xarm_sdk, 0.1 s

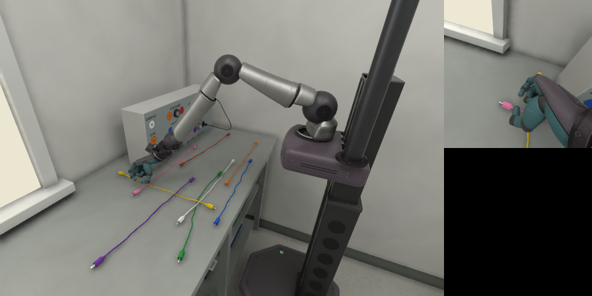R 689 279 882, 1 43 -90, 100 -2 1, 13, tips 17 27 106, 17 67 108, 6 44 75, -10 40 66, -21 39 60. Base. Camera 74 862 1455, 34 -82 -45, -92 -40 4
arm.set_servo_cartesian([688.6, 278.5, 882.1, 179.5, -25.7, 89.3])
arm.set_gripper_position(115)
arm.move_thumb(17.1, 27.2, 106.3)
arm.move_index(17.3, 66.7, 107.9)
arm.move_middle(6.3, 43.8, 74.8)
arm.move_ring(-9.9, 40.0, 66.2)
arm.move_little(-21.2, 38.9, 59.6)
base.move(0.0, 0.0, 0.0)

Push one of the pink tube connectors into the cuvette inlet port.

arm.set_servo_cartesian([688.4, 281.2, 874.1, 179.5, -25.7, 89.3])
arm.set_gripper_position(118)
arm.move_thumb(17.1, 27.1, 106.3)
arm.move_index(17.3, 66.4, 107.9)
arm.move_middle(6.2, 43.9, 74.8)
arm.move_ring(-10.0, 40.0, 65.6)
arm.move_little(-20.9, 38.8, 59.7)
base.move(0.2, 0.0, 0.0)
